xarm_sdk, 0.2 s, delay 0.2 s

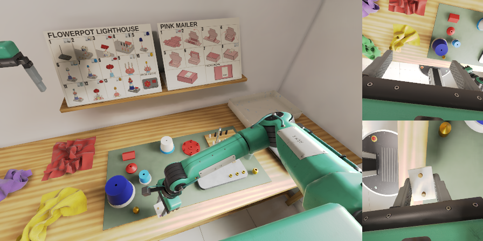R 367 -2 860, -8 32 -94, 97 24 0, 39. L 627 330 1305, 0 0 -100, 0 -100 0, 110. Base. Head -15 44. Camera 137 -18 1557, 70 -19 -69, -26 -97 0
right.set_servo_cartesian([367.0, -2.1, 860.1, -179.8, -19.5, 103.7])
right.set_gripper_position(302)
left.set_servo_cartesian([626.8, 330.1, 1305.5, 179.9, 0.2, 0.0])
left.set_gripper_position(850)
base.move(0.0, 0.0, 0.0)
head.move(-14.8, 43.7)

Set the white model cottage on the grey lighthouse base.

right.set_servo_cartesian([312.6, -109.1, 873.8, -179.7, -19.1, 96.3])
right.set_gripper_position(228)
left.set_servo_cartesian([625.8, 328.3, 1306.4, 180.0, 0.1, 0.0])
